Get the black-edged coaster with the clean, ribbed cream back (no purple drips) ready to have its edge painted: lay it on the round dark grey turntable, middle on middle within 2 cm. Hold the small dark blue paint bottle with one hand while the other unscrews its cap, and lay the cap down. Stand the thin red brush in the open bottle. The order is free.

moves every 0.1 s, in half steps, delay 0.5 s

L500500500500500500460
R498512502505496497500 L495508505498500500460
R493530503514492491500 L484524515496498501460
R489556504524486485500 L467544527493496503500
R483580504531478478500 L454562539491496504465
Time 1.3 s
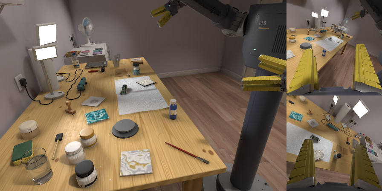C527 R518517572413550498473457586110e535473495 L591555396436507577570464562110e681619357

R480598506534474475500e453618498 L447574545488496506500
R478606507535472471500e456634496 L444580549487494505500
R480610508533470471500e466638495 L444584549487494505500
R480608508531470470500e477638495 L444584551487494505500
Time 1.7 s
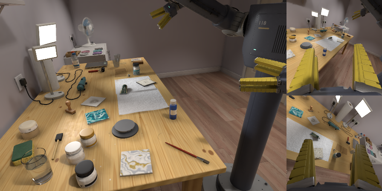C527 R517521572416554498468453582110e533476495 L589558398436508576570466563097e681620358

R480608508529468470500e485638495 L442584550487492505500
R478608505527466469500e495636495 L442582548487492505500
R480606508525464471500e503632497 L442582548487494505500
R480608508523464472500e510632500 L442584550487494505500
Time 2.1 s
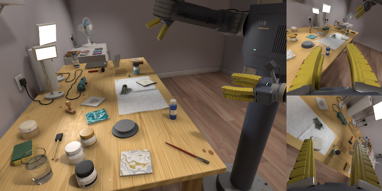C527 R513541573427569498444443561110e525498495 L578574408433512573569474567068e680625367

R480608508521462472500 L442584550487494505500
R480606506519462471500 L442582548487492505500e483514560
R480606506517460471500 L444580547487492505500e483512560
R480608506517458471500 L446576547487494505500e481510555
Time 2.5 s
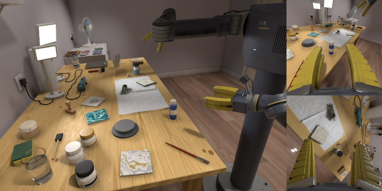C527 R509564575445583498421448533110e521527493 L566591418429515569567483572068e679630378

R480608508515458471500 L457564537489496504500e482506543
R478606505510458472500 L468544526491496502500
R480600508508458473500 L483526513
R480596506506458475500 L493510505
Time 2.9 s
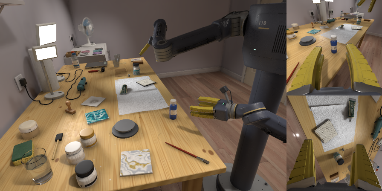C527 R505586576464593499407464502110e524553494 L553608429426518565565493576068e676633389

R485578505505462479500e529558533
R489554504501468486500e523542528
R495528503501480494500
R498510502500490498500
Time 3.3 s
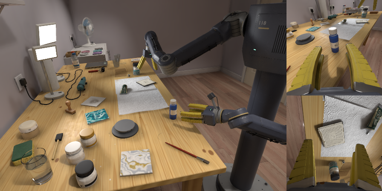C527 R500609578485599499406486470110e531575499 L545620436424520561563500578068e673634398

R498502500500498500500 L500500500
hold
hold
R500510500 L492504506
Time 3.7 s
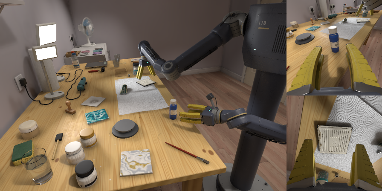C527 R498623579500600500415500447110e537587505 L545620436424521561562500578068e672634399

R499528504 L480510518
R497540505 L465516529
R499540506 L455520535
R500536502 L455516535
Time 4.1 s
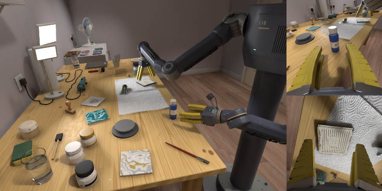C527 R497624579500600500416500445110e538588506 L545620436424521561562500578068e672634399

R500532500 L460510534
R500520500 L465504529
R500508500 L470502522
R500504500 L480500514
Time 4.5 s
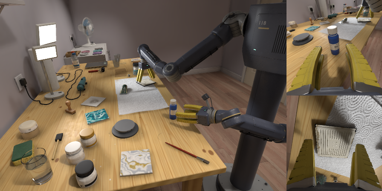C527 R497630580500600500416500445110e539590507 L540623441424521561563500578068e669634402

hold
L498500502
R500502500500500500493 L500500500500500500460
L500500500500500500460
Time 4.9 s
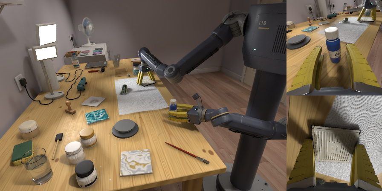C527 R497635580500600500416500445110e542594508 L531625447424521561563500578068e661632407

R500502500500500498492 L500500500500500500460
hold
hold
L500500500500500500460
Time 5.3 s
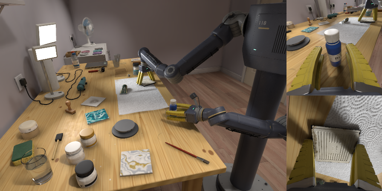C527 R497635580500600500416500445110e542594508 L530625448424521561562500578068e659632408

R500504500500500500504 L500500500500500500460
L500500500500500500463
hold
hold
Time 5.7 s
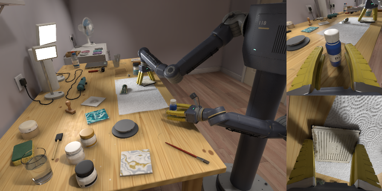C527 R497635580500600500416500445110e542594508 L530625448424521561562500578056e659632408

hold
hold
R500488500
R500470498
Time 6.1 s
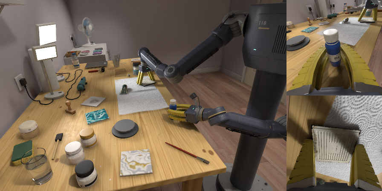C527 R497635580500600500416500445109e542594508 L530625448424521561562500578034e659632408

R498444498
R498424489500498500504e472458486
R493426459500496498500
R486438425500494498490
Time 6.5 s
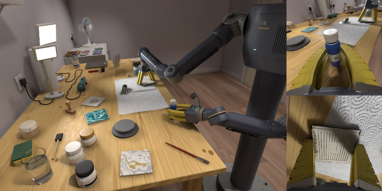C527 R497635580500600500416500445109e542594508 L530625448424521561562500578034e659632408

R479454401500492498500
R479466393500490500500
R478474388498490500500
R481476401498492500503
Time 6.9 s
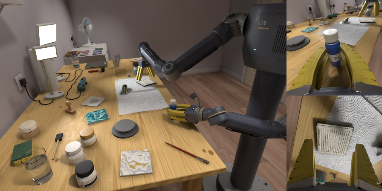C527 R497623578499600500417499444109e538588506 L530625448424521561562500578034e659632408

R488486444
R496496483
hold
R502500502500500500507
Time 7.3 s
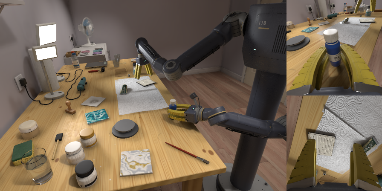C527 R493614558499600500420500439099e537581491 L530625448424521561562500578033e659632408

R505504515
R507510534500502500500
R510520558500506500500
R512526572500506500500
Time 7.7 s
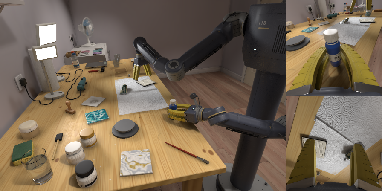C527 R491611548500600500422500438103e539578481 L530625448424521561562500578033e659632408

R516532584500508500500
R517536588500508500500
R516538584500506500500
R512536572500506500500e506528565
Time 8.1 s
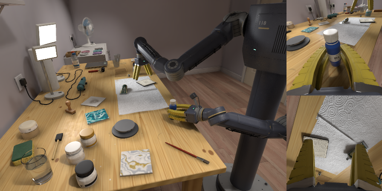C527 R492612552500600500421500438110e538579483 L530625448424521561562500578033e659632408

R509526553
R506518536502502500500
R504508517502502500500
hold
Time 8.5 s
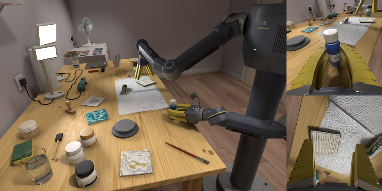C527 R495620570500600500418500443110e536583496 L530625448424521561562500578033e659632408

R500500500
hold
R500502500
R500514498
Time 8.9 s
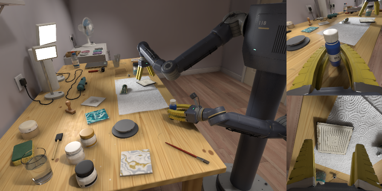C527 R497625580500600500417500445110e537587507 L530625448424521561562500578033e659632408

R500528498
R500534498
R500534500
R500530500
R500524500
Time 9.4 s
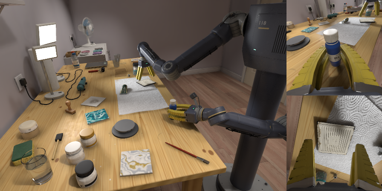C527 R497625580500600500416500445110e537587507 L530625448424521561562500578033e659632408

R500520498
R500518498
R500512500
R500510500500500500490
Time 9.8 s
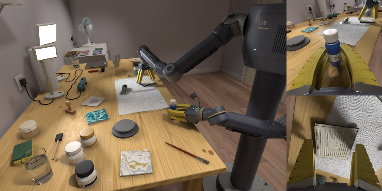C527 R497632580500600500416500445110e540591507 L530625448424521561562500578033e659632408

hold
hold
hold
hold
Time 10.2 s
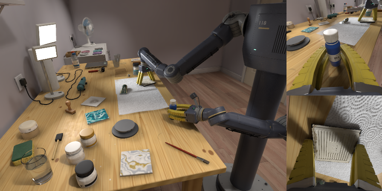C527 R497635580500600500416500445110e541593508 L530625448424521561562500578033e659632408

hold
hold
hold
R500502500
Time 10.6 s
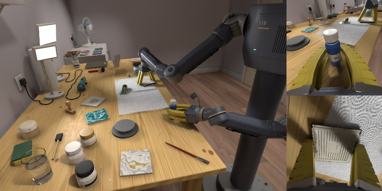C527 R497635580499600500416500445110e542593508 L530625448424521561562500578033e659632408

R500496500
R500488500
R500482500
R500480500
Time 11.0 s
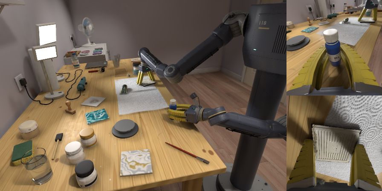C527 R497635580499600500416500445109e542593508 L530625448424521561562500578033e659632408

R500480500
hold
hold
hold
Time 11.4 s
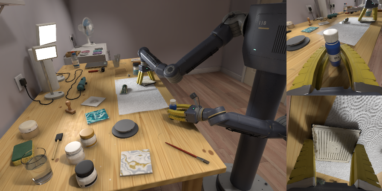C527 R497634580500600500417500445109e541593507 L530625448424521561562500578033e659632408

hold
R498478498
R498456491e486478491
R492440463500498500500
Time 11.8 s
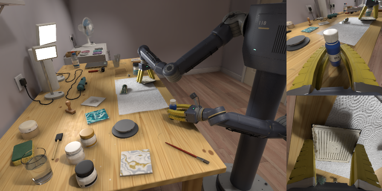C527 R497631580500600500416500445109e540591507 L530625448424521561562500578033e659632408

R488440434500494498500
R480448407500492498500
R478462395498490500500
R478472388498490500500
R478474387500490500500
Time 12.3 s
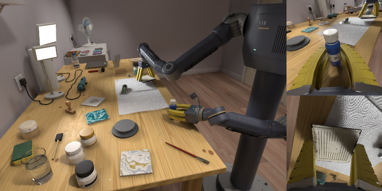C527 R497625578500600500416500445109e538588506 L530625448424521561562500578033e659632408

R478472388500490500500e519480422
R478474388498490500500e521480427
R478476388498490500500
R478478387500490500500
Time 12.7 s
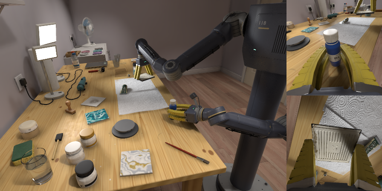C527 R493616559500600500420500440109e537582491 L530625448424521561562500578033e659632408

R478482387500490500500
R476486386498490500500
R476492386498490500500
R478496387500490500500e529488451
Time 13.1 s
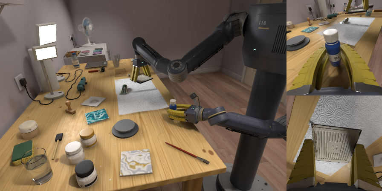C527 R488610536500600500424500434109e541577475 L530625448424521561562500578033e659632408

R479500385500490500500e530494456
R478506387500490500500
R478510387498490500500
R478512387498490502500
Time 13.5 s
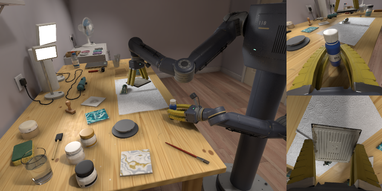C527 R484607512500600500429500429109e546572460 L530625448424521561562500578033e659632408

R478518387498490502500
R478522388500490502500
R478524388500490500500
R477526390498490502500
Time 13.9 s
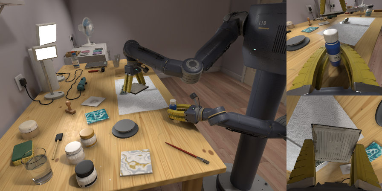C527 R479607488501600501434501424109e553570451 L530625448424521561562500578033e659632408

R477526390498490502500
R477526390498490502500e490494506
R479522393498490502500
R481522403498492502500
